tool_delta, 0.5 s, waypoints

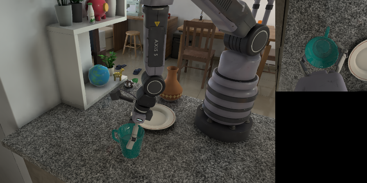R -21 426 468, -33 94 -2, -6 0 100, 79. Camera 493, 1 49 87, 100 -2 0

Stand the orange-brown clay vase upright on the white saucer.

R500500501500500500513
